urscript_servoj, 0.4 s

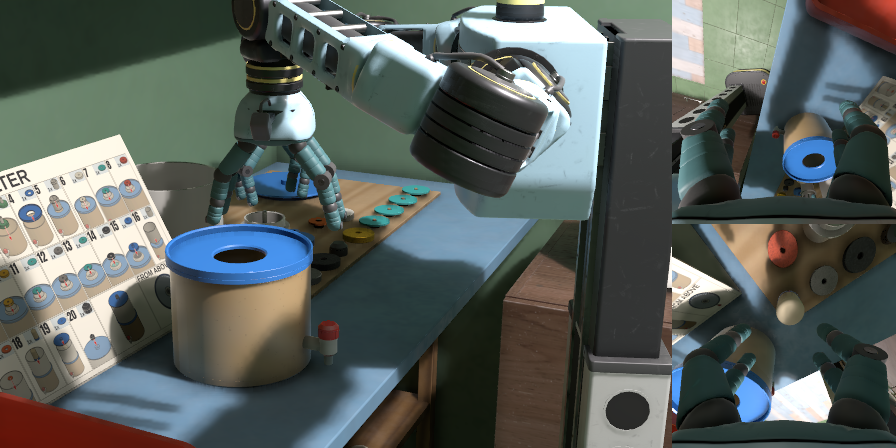R joints 79 50 -76 121 -93 98 35, 395 -151 191, 0 1 -100, -82 -58 0, 68, tips 19 -42 131, 19 42 131, -19 42 131, -19 -42 131. L joints 136 81 -112 132 -69 102 49, 329 285 297, 0 -1 -100, 100 -5 0, 112, tips 18 66 131, 19 -66 131, -19 -66 131, -19 66 131. Torso joints 772. Base. Camera 182 1366 640, 7 -95 -31, -100 -8 1
servoj([1.3775, 0.8673, -1.3254, 2.1194, -1.6280, 1.7117, 0.6160]) # right
rq_move(100) # right
set_thumb([0.019, -0.042, 0.131]) # right
set_index([0.019, 0.042, 0.131]) # right
set_middle([-0.019, 0.042, 0.131]) # right
set_ring([-0.019, -0.042, 0.131]) # right
servoj([2.3749, 1.4108, -1.9608, 2.3095, -1.2004, 1.7826, 0.8614]) # left
rq_move(0) # left
set_thumb([0.018, 0.066, 0.131]) # left
set_index([0.019, -0.066, 0.131]) # left
set_middle([-0.019, -0.066, 0.131]) # left
set_ring([-0.019, 0.066, 0.131]) # left
set_torso([0.772])
set_base([0.000, 0.000, 0.0000])

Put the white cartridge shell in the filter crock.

servoj([1.3104, 1.1597, -1.3169, 2.0534, -1.6603, 1.6314, 0.0962]) # right
rq_move(97) # right
set_thumb([0.019, -0.043, 0.131]) # right
set_index([0.019, 0.043, 0.131]) # right
set_middle([-0.019, 0.043, 0.131]) # right
set_ring([-0.019, -0.043, 0.131]) # right
servoj([2.3745, 1.4087, -1.9611, 2.3089, -1.2011, 1.7829, 0.8620]) # left
set_index([0.019, -0.067, 0.131]) # left
set_ring([-0.019, 0.066, 0.132]) # left
